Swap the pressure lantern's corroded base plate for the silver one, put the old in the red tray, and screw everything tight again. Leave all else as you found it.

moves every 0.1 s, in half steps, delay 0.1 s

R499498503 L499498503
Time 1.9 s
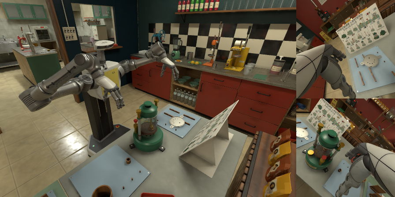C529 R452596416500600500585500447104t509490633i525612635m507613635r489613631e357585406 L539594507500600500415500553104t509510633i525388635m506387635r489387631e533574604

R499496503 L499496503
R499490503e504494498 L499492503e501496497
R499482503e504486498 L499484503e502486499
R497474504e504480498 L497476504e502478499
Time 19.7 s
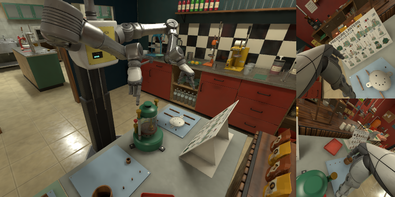C529 R487584407500600500500500400074t509490633i517612634m506547581r490543571e434500371 L567599478500600500425500566074t509510633i517388634m507453580r489457572e546510576

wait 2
R494498499
hold
R494498499
hold
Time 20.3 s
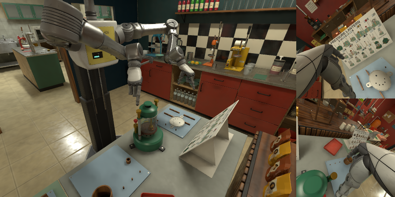C529 R487584407500600500500500400074t509490633i517612634m506547581r490543571e434500371 L567599478500600500425500566074t509510633i517388634m507453580r489457572e546510576

R496498501
hold
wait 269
R497506500t501504501i500492502
R497512500t501508501i499488502
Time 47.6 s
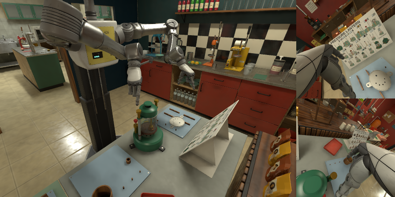C529 R487584407500600500500500400074t509490633i517612634m506547581r490543571e434500371 L567599478500600500425500566074t509510633i517388634m507453580r489457572e546510576

R497516500t502510500i500487501
R497516500t502511500i500488500
R497514500t502510500i500490500
R496514501502500499500t502510500i500490500
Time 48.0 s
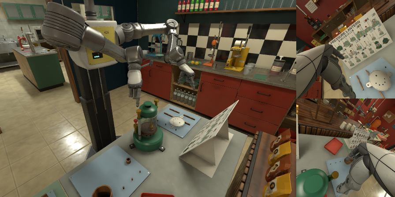C529 R487588407500600500500500400053t511503634i517596636m506547581r490543571e435502371 L567599478500600500425500566074t509510633i517388634m507453580r489457572e546510576

R496516501t502510500i500490500
R496514498t502511500i500489500
R497514500t502511500i500490500
R496516501t502509500i500495500
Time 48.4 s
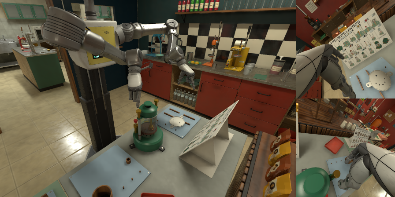C529 R487591407500600500500500400034t513515634i516583636m506547581r490543571e435505371 L567599478500600500425500566074t509510633i517388634m507453580r489457572e546510576

R496516501t500502500i500494499m500500499
R497514500t501519496i503476494m500500497r500501498
R497516500t500498500i500499500m500499500r500501500
R497520500t500499501i499505501m500500501
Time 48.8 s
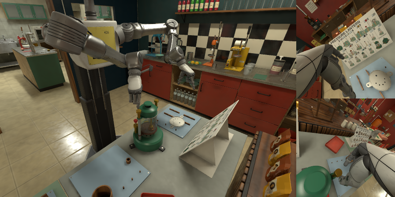C529 R487595407500600500500500400013t515528633i518566633m507547579r490544570e435508371 L567599478500600500425500566074t509510633i517388634m507453580r489457572e546510576

R497528500t499494502
R497536500e508520504
R496532501e507520502
R497522500e504518499
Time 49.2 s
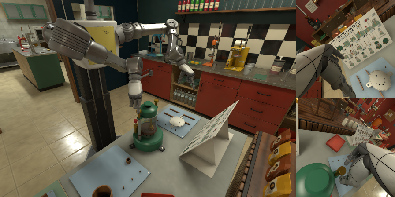C529 R487602407500600500500500400023t514523634i517577635m507547580r490544571e436512372 L567599478500600500425500566074t509510633i517388634m507453580r489457572e546510576

R496512501
hold
hold
R497498500
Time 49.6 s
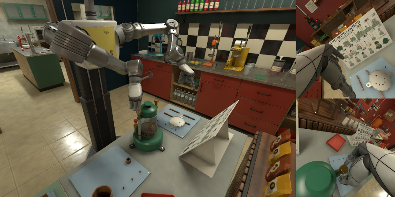C529 R487604407500600500500500400023t514524634i517577635m507547580r490544571e437515372 L567599478500600500425500566074t509510633i517388634m507453580r489457572e546510576

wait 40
Rt501503500i500499500
Rt501506500i500496500
Rt501506500
Rt501505500i500495500
Rt501505500i500495500
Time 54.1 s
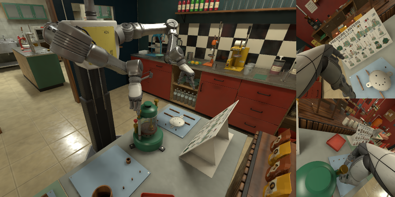C529 R487604407500600500500500400016t515528634i517574635m507547580r490544571e437515372 L567599478500600500425500566074t509510633i517388634m507453580r489457572e546510576

Ri500495500
Rt500501499i500498499
Rt501509497i501490497m500500498r500500498
Rt501518494i502482494m500500496r499500497
Rt502522493i503478493
R497498500500498500500t502522493m500500497r500500497
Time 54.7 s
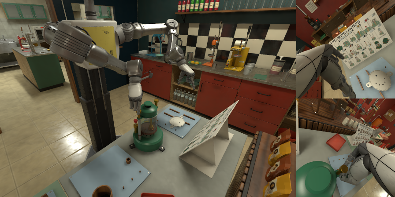C529 R487605407500600500500500400011t516532634i517570635m507547578r490544570e437515372 L567599478500600500425500566074t509510633i517388634m507453580r489457572e546510576

R497498500499482498500t502522493m500500497r500500497
R497498500499460498500t502522493m500500497r500500497
R497498500499432498500t501522493m500500497r500500497e466480478
R497498500502408499500t501522493m500500497r500501497
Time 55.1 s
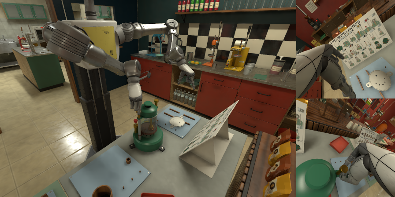C529 R487604407500600500515500401010t516532634i517570635m507547574r489544566e435514371 L567599478500600500425500566074t509510633i517388634m507453580r489457572e546510576

R499498498502398499500t501522493m500500497r500501497e425470459
R499498498502396499500t501521493m500500497r500501497e423464463
R497498500500396497500t501521493m500500497
R498498501500394497500t501522493m500501497r500501498e424472473
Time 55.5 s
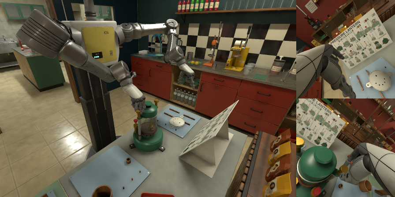C529 R487604407500600500578500437010t516532634i516570635m507547571r489545562e421507363 L567599478500600500425500566074t509510633i517388634m507453580r489457572e546510576

R498498501502394499500t501522493
R500498500502394499500t501522493r500501499
R498498501502396499500t501522493
R498496501503396500500t501522493
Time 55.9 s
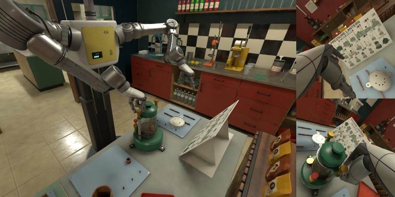C529 R487604407501600499599500513011t516532634i516569635m507548568r489546560e408500359 L567599478500600500425500566074t509510633i517388634m507453580r489457572e546510576

R500498503503396500500t501522493
R500498503501394502500t501522493e557494522
R500496503501396502500t501522493
R500498503501396502500t501522493
